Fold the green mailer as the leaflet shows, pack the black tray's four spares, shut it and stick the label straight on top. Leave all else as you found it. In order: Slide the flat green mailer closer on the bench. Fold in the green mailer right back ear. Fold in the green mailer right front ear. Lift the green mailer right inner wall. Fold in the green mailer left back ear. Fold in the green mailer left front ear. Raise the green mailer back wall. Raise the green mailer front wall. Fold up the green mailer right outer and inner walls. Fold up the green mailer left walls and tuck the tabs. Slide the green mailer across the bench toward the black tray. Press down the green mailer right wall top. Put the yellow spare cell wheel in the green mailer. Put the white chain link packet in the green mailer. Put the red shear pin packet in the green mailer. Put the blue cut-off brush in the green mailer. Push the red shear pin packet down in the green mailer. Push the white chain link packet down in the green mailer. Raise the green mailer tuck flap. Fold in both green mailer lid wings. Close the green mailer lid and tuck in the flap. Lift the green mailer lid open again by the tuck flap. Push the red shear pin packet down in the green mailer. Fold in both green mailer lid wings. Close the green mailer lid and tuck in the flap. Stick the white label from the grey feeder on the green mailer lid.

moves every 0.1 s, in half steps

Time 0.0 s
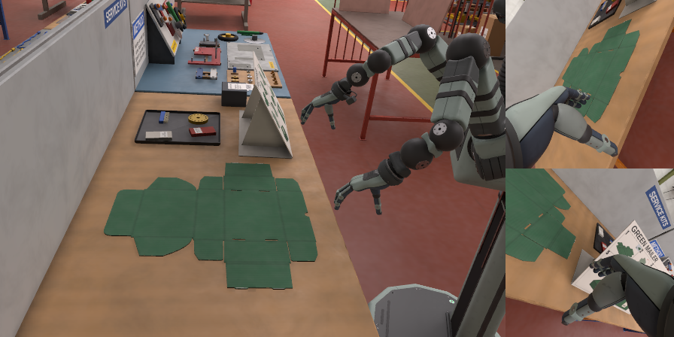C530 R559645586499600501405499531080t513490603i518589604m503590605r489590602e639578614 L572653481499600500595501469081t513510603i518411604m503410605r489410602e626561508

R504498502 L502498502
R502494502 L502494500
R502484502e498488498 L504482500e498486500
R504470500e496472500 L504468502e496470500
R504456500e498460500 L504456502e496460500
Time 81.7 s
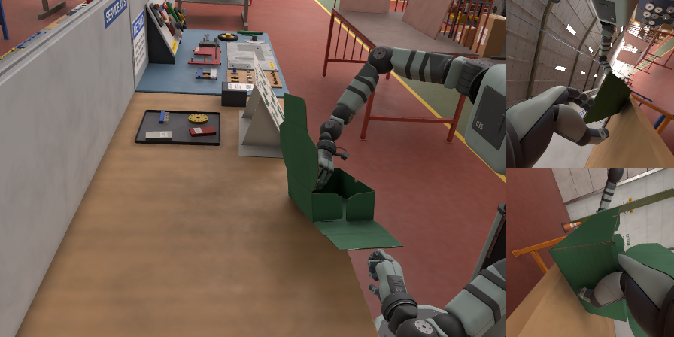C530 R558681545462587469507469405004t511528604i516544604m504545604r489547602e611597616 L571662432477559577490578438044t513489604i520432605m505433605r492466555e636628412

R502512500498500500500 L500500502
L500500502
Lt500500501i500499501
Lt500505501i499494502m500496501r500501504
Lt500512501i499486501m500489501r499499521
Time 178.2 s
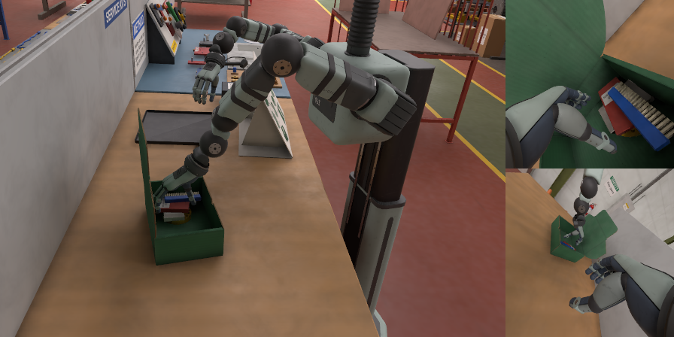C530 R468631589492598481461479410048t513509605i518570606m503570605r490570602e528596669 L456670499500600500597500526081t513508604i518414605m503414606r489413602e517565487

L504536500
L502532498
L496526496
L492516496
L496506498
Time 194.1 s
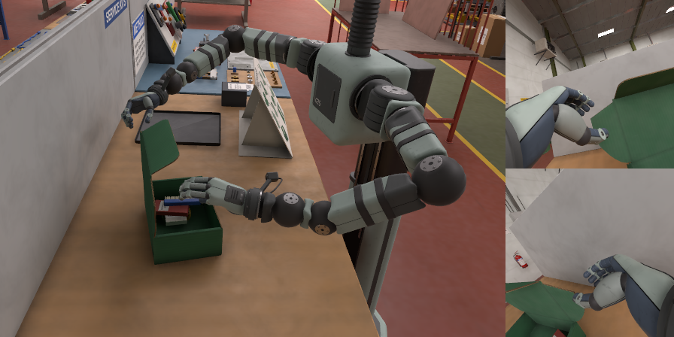C530 R425631540517535408402500481031t512517605i518561606m503561605r490562602e490593637 L473628449424547545564568535044t512489604i517432605m503432605r489432602e587598423

L492498473527510478500
L490496473527510478500
L489498475528510476500
L489498475527510478500
L489496475529510478500
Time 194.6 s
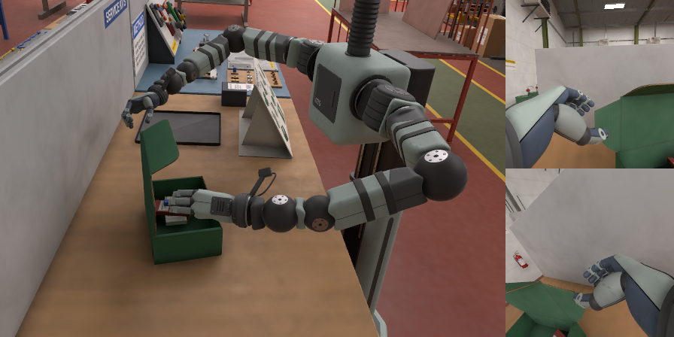C530 R425631540517535408402500481031t512517605i518561606m503561605r490562602e490593637 L471628443439548563579544542044t512489604i517432605m503432605r489432602e586595423

L489498475529510478500
L489498475527510478500
L491498475527510478500
L485500475527510478500
L475504476525510477500
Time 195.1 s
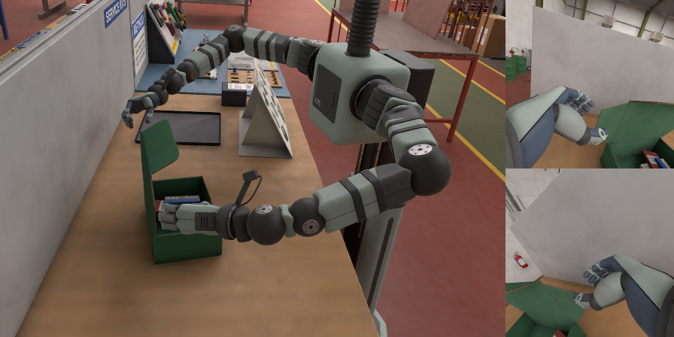C530 R425631540517535408402500481031t512517605i518561606m503561605r490562602e490593637 L468628436456540581590514542044t512489604i517432605m503432605r489432602e578593423

L461506486519508483500
L448512499508504492500
L457510507
L482504507
hold
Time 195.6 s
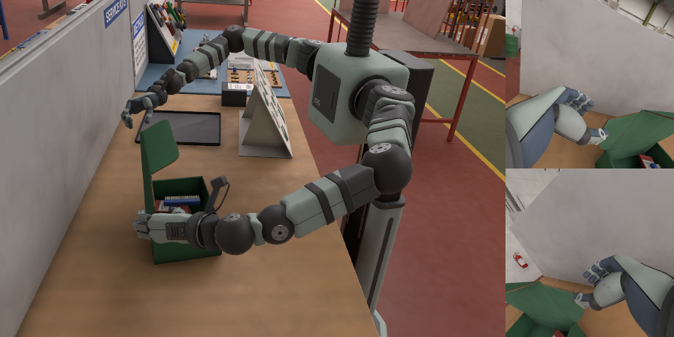C530 R425631540517535408402500481031t512517605i518561606m503561605r490562602e490593637 L457631434464534587593500538044t512489604i517432605m503432605r489432602e564595426

hold
hold
hold
L500498502
L498498504
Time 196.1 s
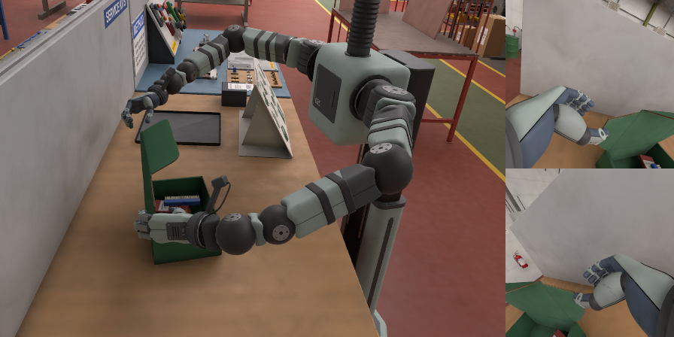C530 R425631540517535408402500481031t512517605i518561606m503561605r490562602e490593637 L457631434464534587592500538044t512489604i517432605m503432605r489432602e564595426

hold
hold
hold
R507506486t500505500i500495500m500497501r500496500 L497504520t500496500i500503500m500503500r500503500
R510512469t500506500i500494500m500494501r500495500 L488510537t500493500i500507500m500506500r500507500
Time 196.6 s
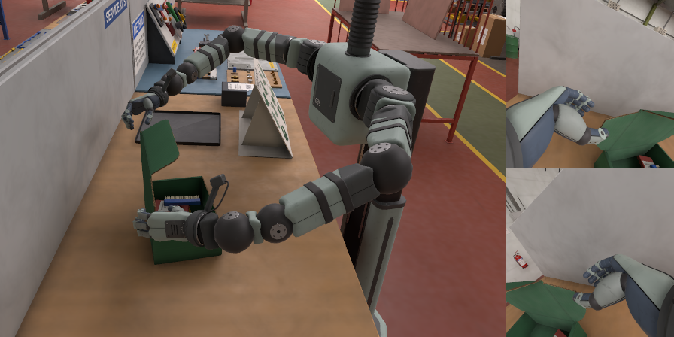C530 R426632537517535408402500481027t513519605i518558606m503560606r490560602e489593637 L456631437464534587592500538041t512488604i517434605m503433605r489433602e563595426

R512516459t500506500i500494500m500495500r500495500 L483514547t500490500i500510500m500509500r500510500
R512516459500502500500t500506500i500494500m500494500r500495500 L483516547t500489500i500511500m500511500r500511500
R514514459t500501499i500498499m500498499r500495500 L485516545t500490500m500511500r500510500
R514512465t501510497i499493498m500496499 L488512541t500497500i500505500m500504500r500505500e486512505
R509506479t500502500i500499500m500498500r500499500 L494506528500502500500t500497500i500504500m500504500r500503500
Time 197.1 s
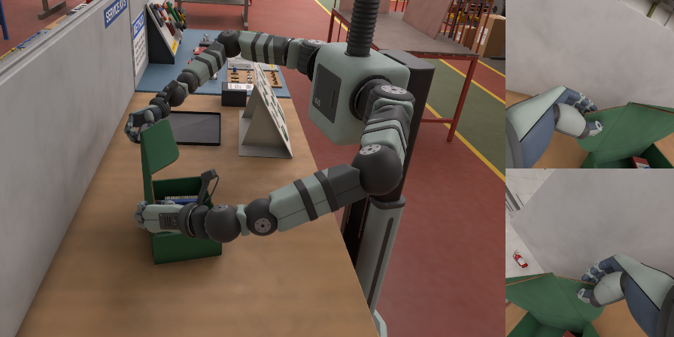C530 R429637526517535408402500482010t513528603i517550604m503553605r490553602e486595630 L451635449464534587593500538017t512476604i517446605m503446605r489447602e560596427

Rt500505499i500498500m500498500r500499500 Lt500499500i500501500m501500500
Rt501513495i500493497m501496498 L502498502500500500500t501492497i500505498m501503499
Rt500498501i500501500m500499500 Lt501500500i500501500m500501500r500501500
Lt500499500i500501500m499500500
Rt499492503i500505502 Lt501490497i500505498m500502499
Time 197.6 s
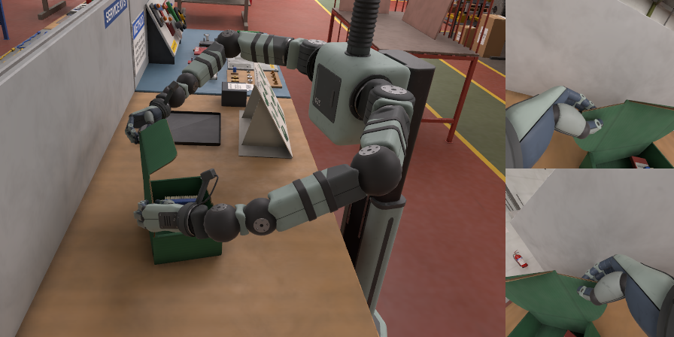C530 R429637526517535408402500482009t513529604i518550605m503551605r490552602e485596629 L451636449465534587593500538011t513472604i517450605m503448605r489448602e559597427

Rt499497501i500502501 Lt502478491i500512495m500506497
R500498504t500499500 L504498502t500504501i500498501m500499501
Lt500502501i500500501m500499501r500504500
Lt500496499i499504499m501500500r500505500
Lt499505502i500497501m500499501r500499500
